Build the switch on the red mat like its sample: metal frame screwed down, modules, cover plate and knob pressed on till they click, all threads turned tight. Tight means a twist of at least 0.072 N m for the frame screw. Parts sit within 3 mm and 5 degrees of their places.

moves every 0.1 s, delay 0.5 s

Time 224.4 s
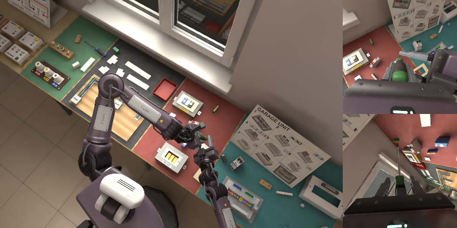C568 R542818345501538592421557477053e566791207 L539813343555582515527499404029e444720365

hold
hold
hold
R499499498 L499499498
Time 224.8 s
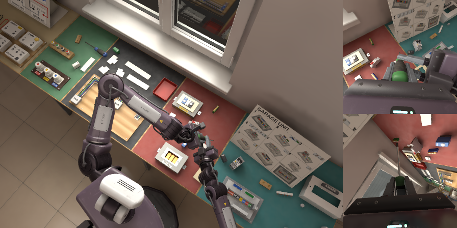C568 R542818345501538592421557477026e566791208 L539813343555582515527499404029e444720365

hold
L500499499
hold
hold
L499499499500500500519
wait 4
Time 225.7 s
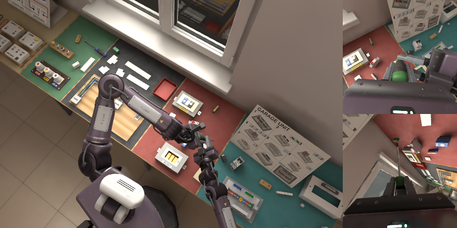C568 R543818345501538592421557477026e566791208 L540813343555582515527499404029e444720365

hold
L498499500
L494492498
L489484496
L483475494
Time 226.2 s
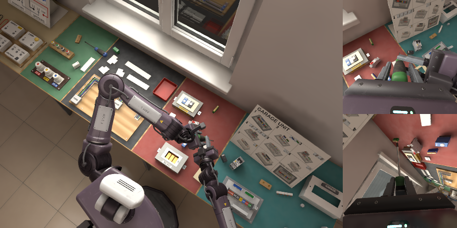C568 R542818345501539592421557477026e566791208 L540813343555582515527499404048e444720365

L477469494
L474465494500501500500e468487497
L473470497500502500507
L474496509500506499500
R500501499499499499500 L476525522500511498513e456547522
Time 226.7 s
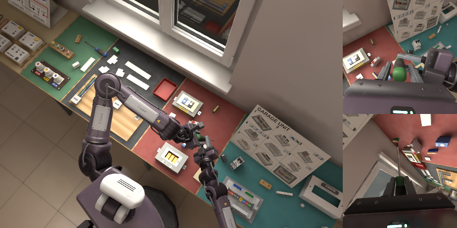C568 R542818345501538592421557477026e566791208 L537808342555582515527499404048e441719365

R500502497497496497500 L479540529499513498500e455564523
R500503492494491494500 L480544530499513498518e457563513
R501505484491485490500 L481544528500514497500e460553502
R502507476488480486500 L482544526501514497506e468540497
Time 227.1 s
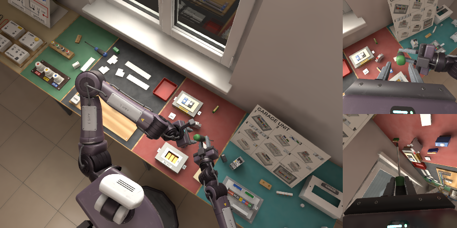C568 R542818345501538592421557477026e566790208 L524797341556582512523499403048e422717366

R503509470486475483500 L484545523500516497500e480530496
R505511468486472480500 L488548519500519497504e495521499
R506513467487471478500 L498551509500525496500
R508512466488471476500e507476503 L508549498500530494500e534513513
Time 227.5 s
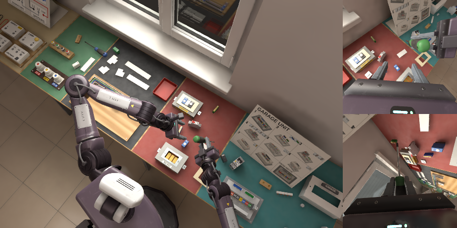C568 R542819343495545589428561466026e567788207 L517813353560580501505497400066e407738372

R509511465491471475500 L513542488500529494500e541514513
R509511465493471474500 L515532482500525495500
R508511464496471474500 L513519483500517497500
R509509465499471473500 L507510488500510498500
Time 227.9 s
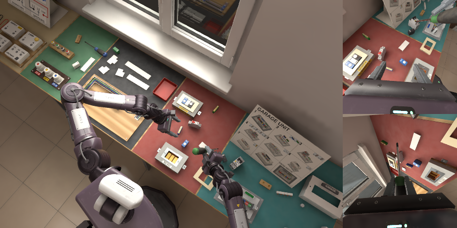C568 R544824328478568570473565429026e572776205 L511838363561577481473497404076e400753372

R509509467502471473500 L503504493500505499500
R509508469504471474500 L501501496500503500500
R510508470507471475500 L501500498
R510508472509471475500 L501500499
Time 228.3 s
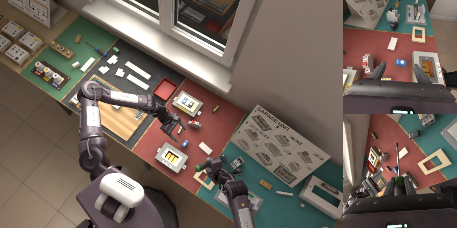C568 R549830313481583552532556423026e573767203 L517853358555572458439500420076e416758376

R509507474512472477500
R507506475513473479500
R505504478513475481500
R504503482511478485500
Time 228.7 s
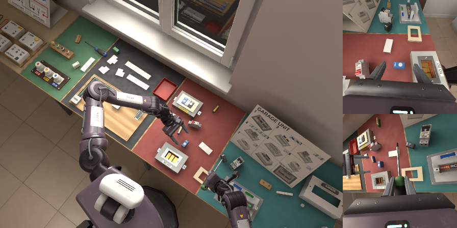C568 R553834300492585552580536451026e570765190 L518854356553572455435500424076e419759376

R503502487508484489500
R502501492506490493500
R500500496
R499500498501499499500
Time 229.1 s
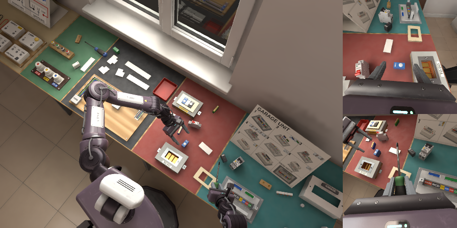C568 R557837290496578563598515488026e563763176 L519854356553572455435500424076e419759376

hold
hold
L503506496500500499495
R499499500 L507514492500500499488
